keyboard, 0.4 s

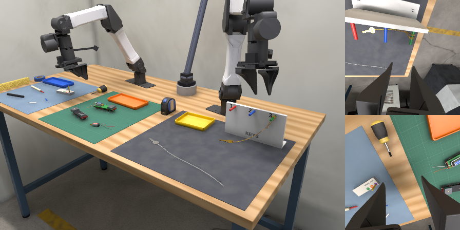R -428 392 1345, 9 100 2, 65 -4 -76, 75. L 271 303 851, 1 97 -26, 77 -17 -61, 40. Camera 505, -1 41 91, 100 1 0

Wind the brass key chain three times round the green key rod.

L> r11 w1 k2
